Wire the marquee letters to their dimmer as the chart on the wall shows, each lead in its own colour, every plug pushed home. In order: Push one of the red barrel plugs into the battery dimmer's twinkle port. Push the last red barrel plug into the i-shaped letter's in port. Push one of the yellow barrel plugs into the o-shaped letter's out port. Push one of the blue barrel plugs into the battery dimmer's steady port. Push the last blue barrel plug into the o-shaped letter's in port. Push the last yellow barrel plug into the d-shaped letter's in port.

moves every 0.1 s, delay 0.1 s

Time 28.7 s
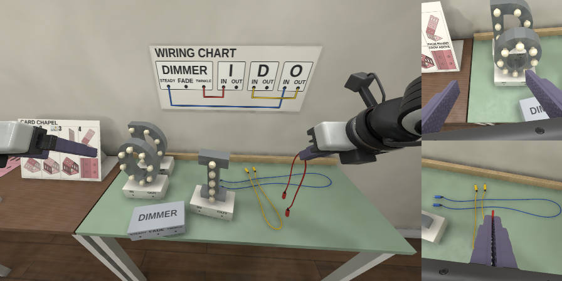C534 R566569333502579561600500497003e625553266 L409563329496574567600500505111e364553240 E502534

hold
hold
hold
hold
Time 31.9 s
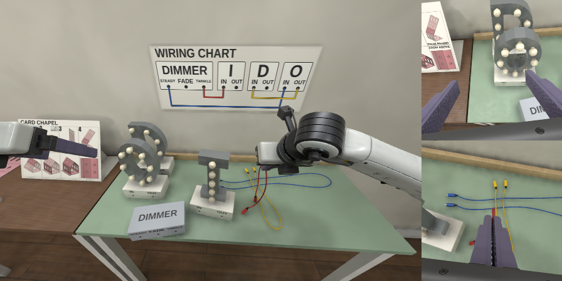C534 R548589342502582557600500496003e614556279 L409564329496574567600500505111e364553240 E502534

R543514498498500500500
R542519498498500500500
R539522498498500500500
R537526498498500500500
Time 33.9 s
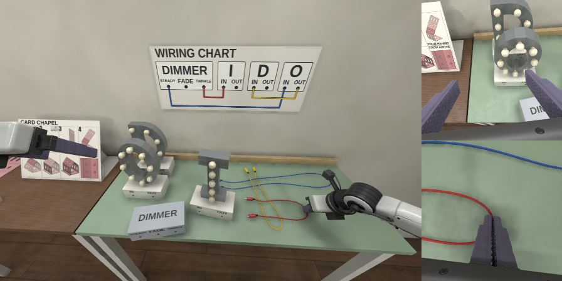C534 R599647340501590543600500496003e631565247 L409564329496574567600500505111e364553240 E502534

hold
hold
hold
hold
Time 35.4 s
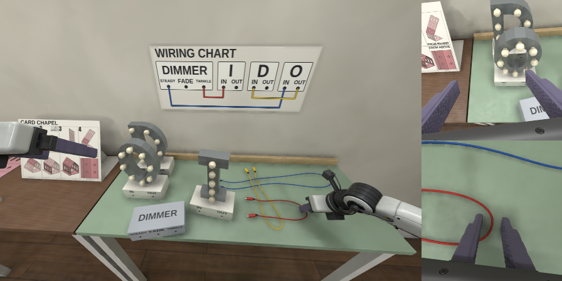C534 R599647340502590543600500496031e631564247 L409564329496574567600500505111e364553240 E502534

R499483493500496500500
R499476489501492500500
R499477489501487500500
R496482491501483500500
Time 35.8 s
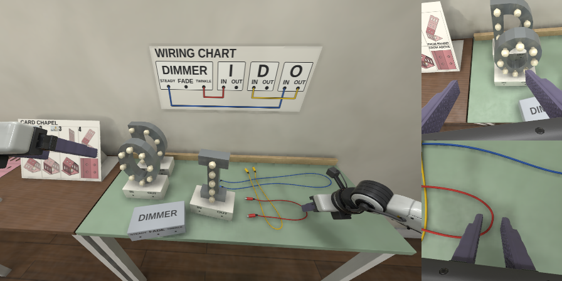C534 R599639337498590543600500505031e634559242 L409564329496574567600500505111e364553240 E502534

R492487495501481501500
R488490498501481501500
R485492499501482500500
R483494499501482500500
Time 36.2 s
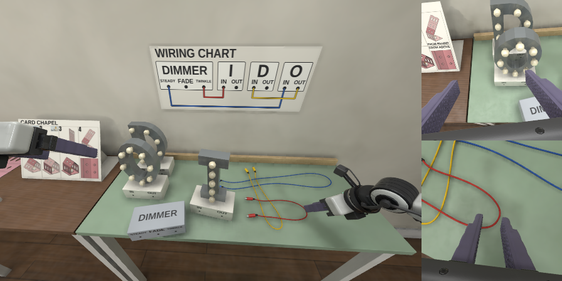C534 R595634335485589543594500533031e635556239 L409564329496574567600500505111e364553240 E502534

R481495499500481501500
R480496500500481501500
R480497501501482501500
R480497501501482501500
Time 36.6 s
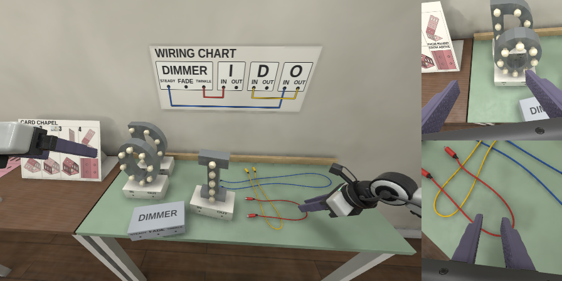C534 R587632334474589538583500555031e635557241 L409564329496574567600500505111e364553240 E502534

R479496501501482501500
R479497501501482500500
R479497501501481501500
R479497502501482501500e494504516
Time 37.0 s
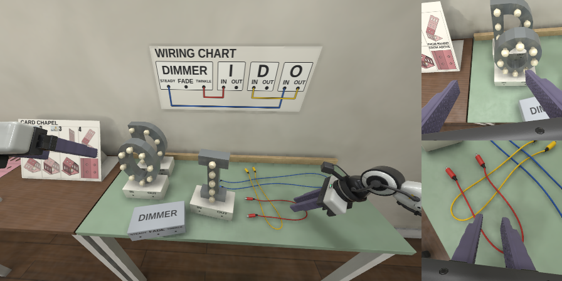C534 R577630335463588530562500578031e632560248 L409564329496574567600500505111e364553240 E502534

R479497501501482501500
R479497501500482501500
R479498501500482501500
R480499501500482501500
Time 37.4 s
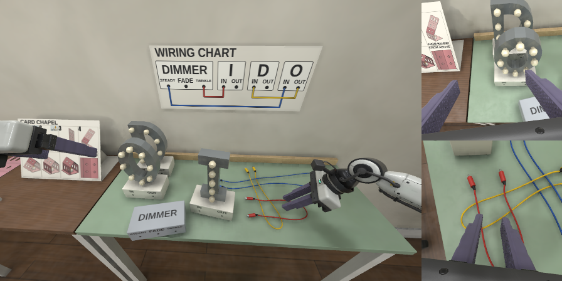C534 R569628335455587520541500591031e630561253 L409563329496574567600500505111e364552240 E502534

R480500501501482501500
R481501501501482501500
R482503501500482501500
R483505500500482501500
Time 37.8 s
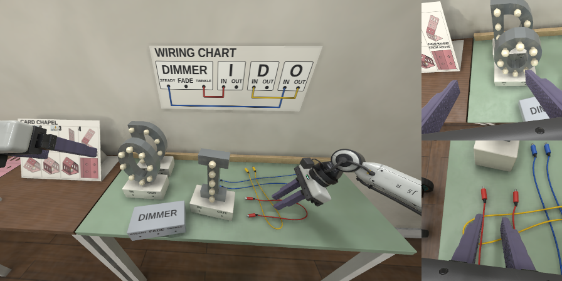C534 R560628336450586508514500599031e624565262 L409563329496574567600500505111e364553240 E502534

R486509499500483501500
R490510499500487501500
R496506500500493500500
hold
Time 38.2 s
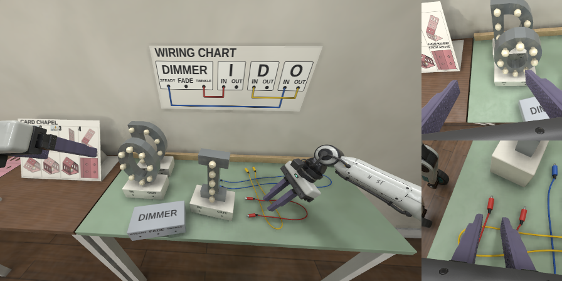C534 R554632336448585494488500599031e617568270 L409563329496574567600500505111e364553240 E502534

R500500500
hold
R497503499500501500500
R492509498500502500500
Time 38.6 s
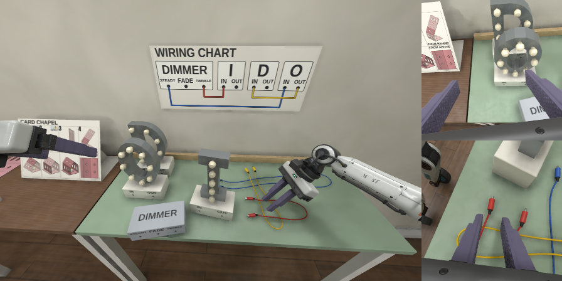C534 R553633336448585494488500599031e617568270 L409563329496574567600500505111e364553240 E502534

R486516496500504500500
R482520495500504500500
R482521496500504500500
R483520497
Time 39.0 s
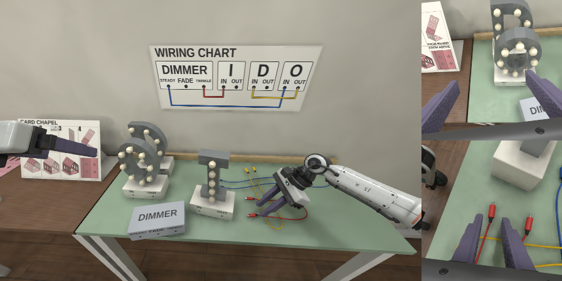C534 R546641334448585496493500600031e615572270 L409563329496574567600500505111e364553240 E502534

R487517498
R492514499500501500500
R495509500
hold
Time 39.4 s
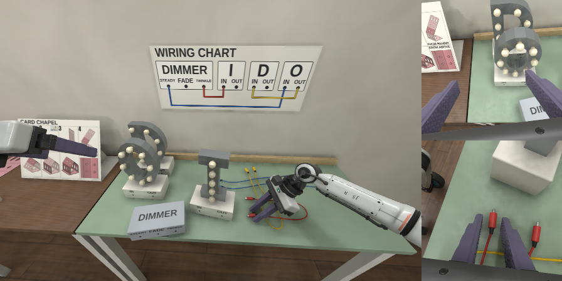C534 R542647333448585497495500600031e613575270 L409563329496574567600500505111e364553240 E502534

hold
hold
R499501500500500500469
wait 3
R500501500
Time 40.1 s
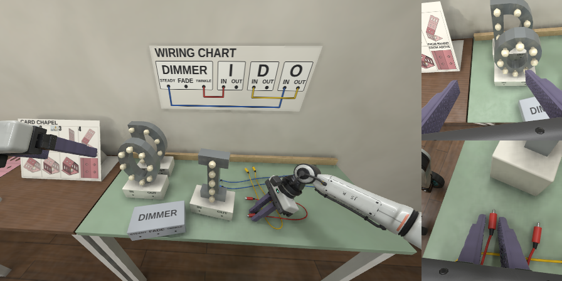C534 R542647333448586497495500600012e613575271 L409563329496574567600500505111e364553240 E502534

hold
R497497498500502500500
R492490493500506500500
R486484487500511500500
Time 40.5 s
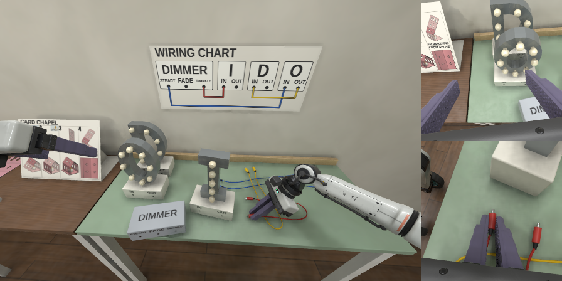C534 R541646332448586499497500600011e615574269 L409563329496574567600500505111e364553240 E502534

R478483481500515501500
R473485478500518501500
R471487478500519501500
R469489479500519501500
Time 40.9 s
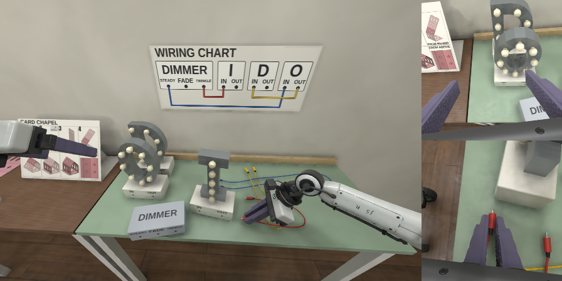C534 R533640325449585510518499598011e619573265 L409563329496574567600500505111e364553240 E502534

R467491481499519501500
R465492482499519501500
R464494484500519500500
R463496485500519500500
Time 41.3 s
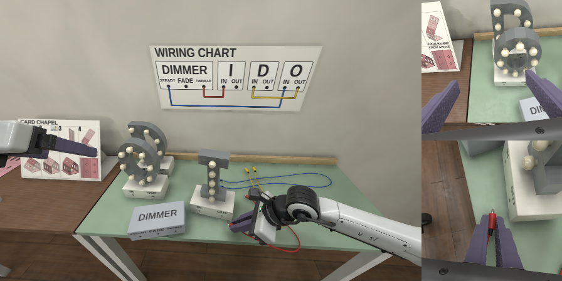C534 R518635317453585524545500589011e616577265 L409563329496574567600500505111e364553240 E502534

R462496487500519500500
R461497488500519500500
R460498489500520500500
R460499489500520500500e441523514
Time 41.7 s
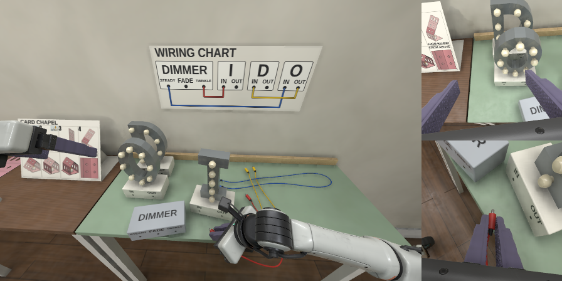C534 R501634310462585536568500573011e600588272 L409563329496574567600500505111e364552240 E502534

R460500489499519500500e440514515
R461501490499519500500e441502518
R463503492500519500500e443494518
R467506495500519500500e448491514
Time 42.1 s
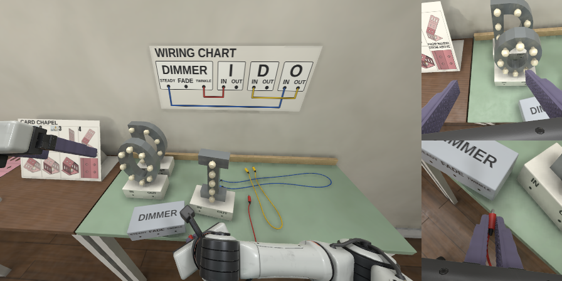C534 R484634306474586545587500550011e574595279 L409563329496574567600500505111e364553240 E502534

R473511499500518501500e454490510
R481515503500517501500e465489507
R490517507499514501500e477490505
R496514507499509501500e488493503
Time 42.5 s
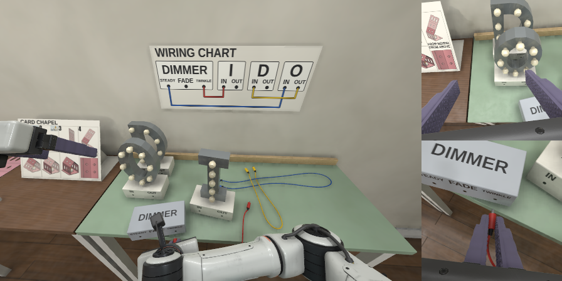C534 R472638305488585551597500523011e553590284 L409563329496574567600500505111e364553240 E502534

R499507504
R500501501500500500500
hold
hold
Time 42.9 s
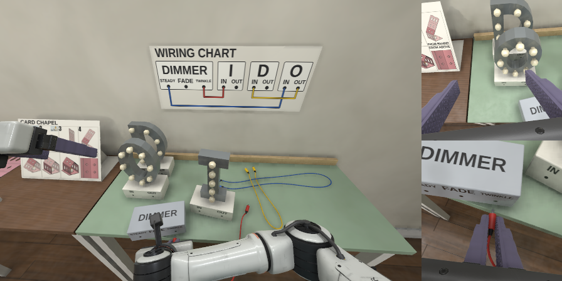C534 R471642307492585551599500515011e550589285 L409563329496574567600500505111e364553240 E502534

hold
R500501504505500501500e500495504
R500501508509501501500e499490508
R500501508507500501500e499489508
R500500507e499490506
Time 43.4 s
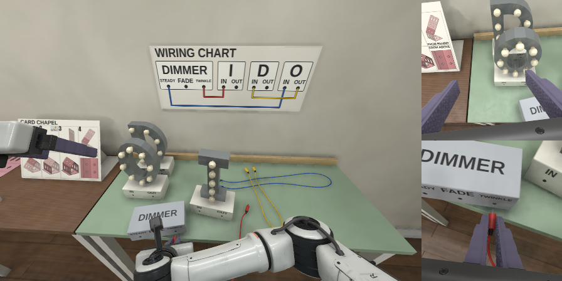C534 R471642309491581557599500515011e550586286 L409563329496574567600500505111e364553240 E502534

R500500506e499491505
R499500505e498491505
R499501506e499492505
R500501508e500492505
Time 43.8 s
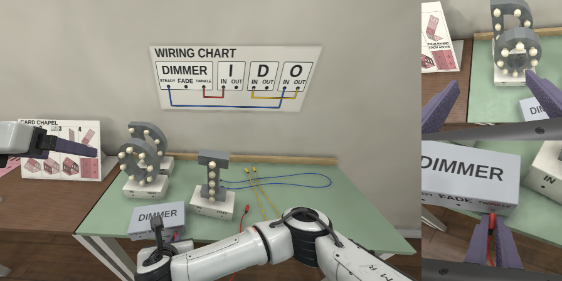C534 R470642312491580559599500515011e550583289 L409563329496574567600500505111e364553240 E502534

R500501509e500490506
R500501510e500490506
R500501511e500491505
R500501510e500492504
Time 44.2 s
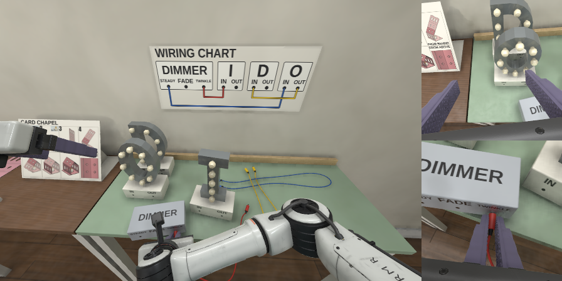C534 R470642314491581558599500516011e549578292 L409563329496574567600500505111e364553240 E502534

R500501508501500500500e501494503
hold
hold
R500500503
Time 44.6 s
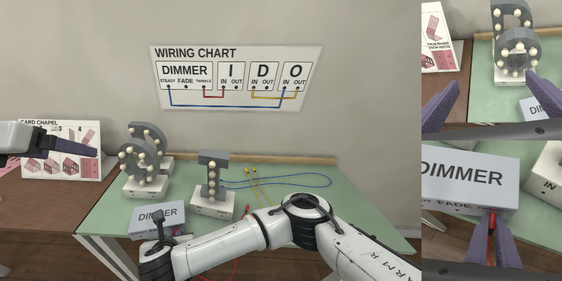C534 R470642315490581558599500516011e549576293 L409563329496574567600500505111e364553240 E502534

R500500501e498494502
R500500499e497491504
Re497492503
R500499498
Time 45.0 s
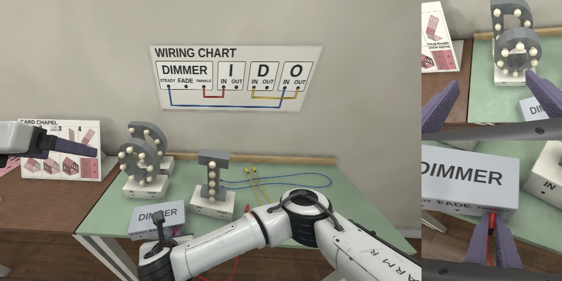C534 R470642314490580559599500516011e548574293 L409563329496574567600500505111e364553240 E502534

hold
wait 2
R500500500
hold
hold
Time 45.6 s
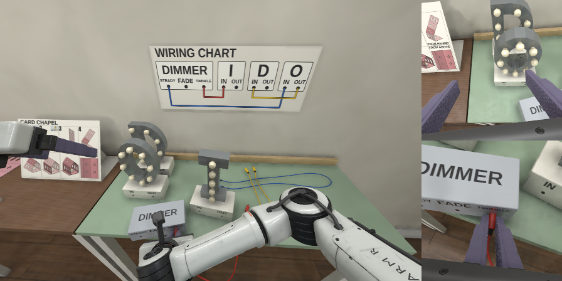C534 R470642315490580559599500516011e548573294 L409563329496574567600500505111e364553240 E502534

hold
R500500500500500500519
hold
hold
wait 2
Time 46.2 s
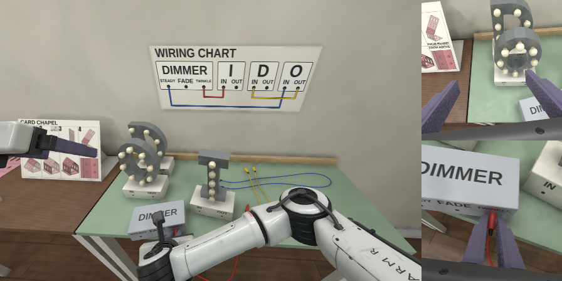C534 R470642315490580559599500516026e548573294 L409563329496574567600500505111e364553240 E502534

hold
R501496496
R502485488500501500500
R508476484499503500500e499489504
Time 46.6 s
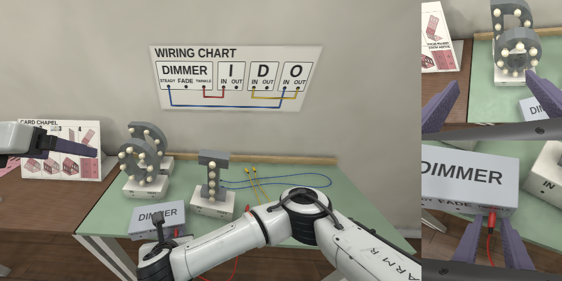C534 R471639312491580559599500515030e548572294 L409563329496574567600500505111e364553240 E502534

R519473487499508500500e501479508
R531477495498512499500e506471511
R541486505498513499500e519477510
R548493514498513500500e533487507
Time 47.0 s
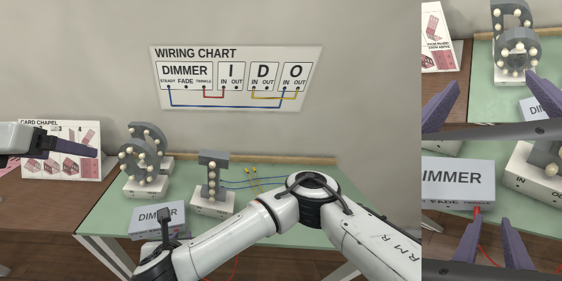C534 R483630310499581558600500501030e553563298 L409563329496574567600500505111e364553240 E502534

R550496518498512500500
R550497518498512500500
R549498518498512499500
R548498519499511499500
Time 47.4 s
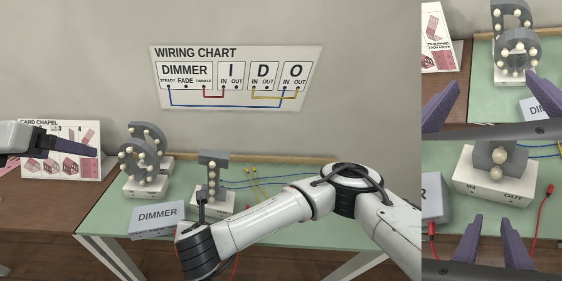C534 R502628316508583555599501485030e566560299 L409563329496574567600500505111e364553240 E502534

R548498519499511500500
R549500519498512500500e537491492
R547502519498512500500
R540506519499511500500
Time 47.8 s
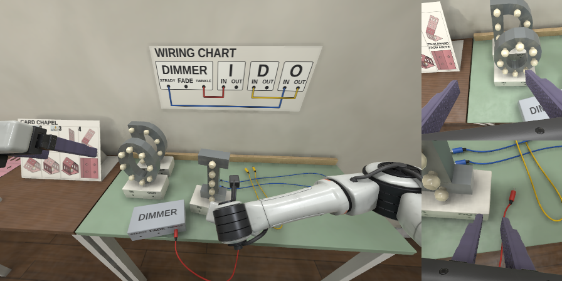C534 R524628325517584551595500468030e584558296 L409563329496574567600500505111e364553240 E502534

R527511515499509500500
R514512511499506500500
R506507506
hold
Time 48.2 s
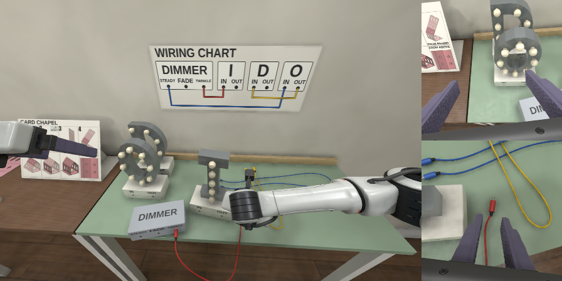C534 R534632331522585547590500457030e592558293 L409563329496574567600500505111e364553240 E502534

hold
hold
R502506504
R504514510501501500500
R507519514
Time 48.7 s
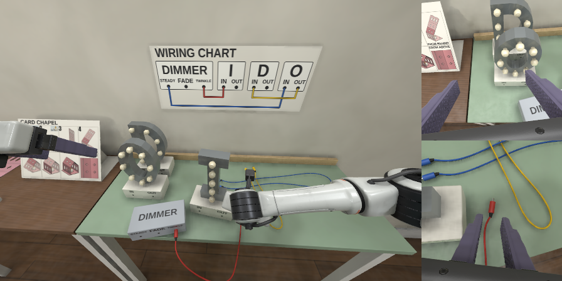C534 R535634332523585547590500457030e592560292 L409563329496574567600500505111e364553240 E502534

R507521515500501500500
R507520514
R505519511
R504514508
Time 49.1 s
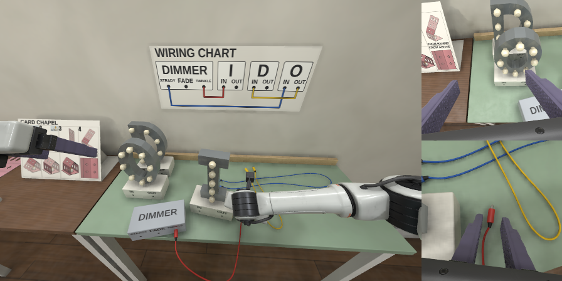C534 R538642338524585547590500455030e592562292 L409563329496574567600500505111e364553240 E502534

R503510505
R501505502
hold
R500501501
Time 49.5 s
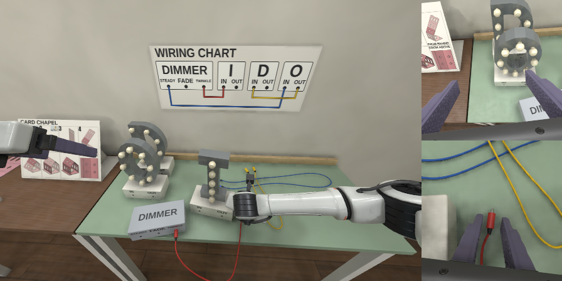C534 R539647340523585547590500456030e592564291 L409563329496574567600500505111e364553240 E502534

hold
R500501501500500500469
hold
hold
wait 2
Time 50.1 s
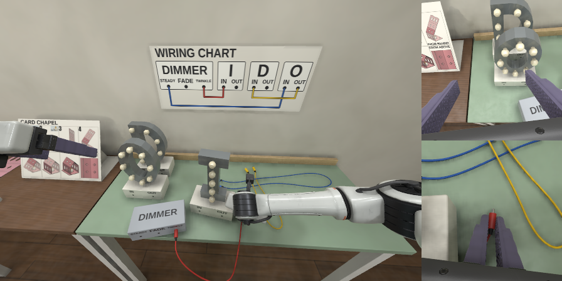C534 R539647340524585547590500456012e592564291 L409563329496574567600500505111e364553240 E502534

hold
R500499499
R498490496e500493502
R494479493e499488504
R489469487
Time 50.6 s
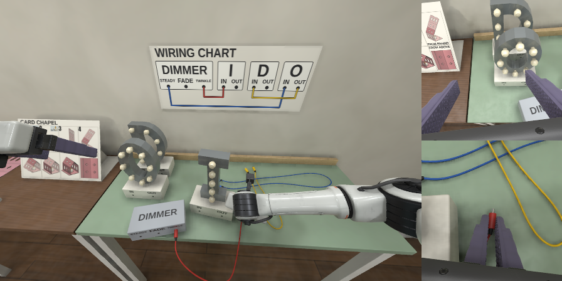C534 R538642339523585548590500456012e592562292 L409563329496574567600500505111e364553240 E502534

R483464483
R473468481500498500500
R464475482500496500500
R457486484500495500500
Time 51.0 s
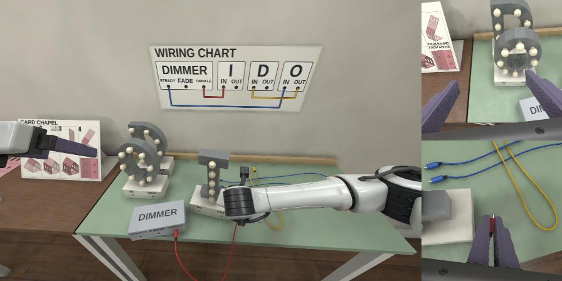C534 R526629331521585549591501459000e586558295 L409563329496574567600500505111e364553240 E502534

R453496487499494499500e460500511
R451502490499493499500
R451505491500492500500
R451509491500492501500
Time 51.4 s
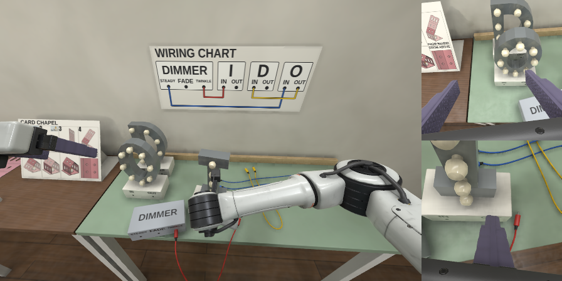C534 R505629326517585550595499468000e568559299 L409564329496574567600500505111e364553240 E502534

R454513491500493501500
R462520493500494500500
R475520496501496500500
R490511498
